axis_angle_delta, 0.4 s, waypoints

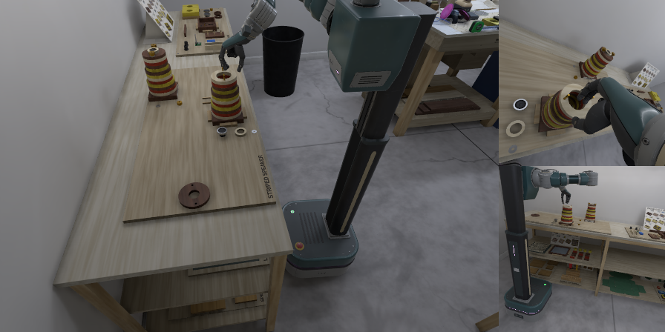R 426 -188 1106, 5 1 -100, 91 -41 4, 36, tips 15 21 124, 24 73 125, 6 72 125, -10 40 65, -21 39 58. Base. Camera 416 816 1584, -3 -70 -71, -100 6 -1

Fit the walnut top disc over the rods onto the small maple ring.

position: 0.1 -0.1 3.2; rotation: -0.22 0.91 -0.34 0.1; gripper: 3.6; thumb: 0.0 -0.1 0.0; index: 0.0 0.0 0.0; middle: 0.0 -0.1 0.0; ring: 0.0 0.0 0.0; little: 0.0 0.0 0.2
base: 0.0 0.0 0.0
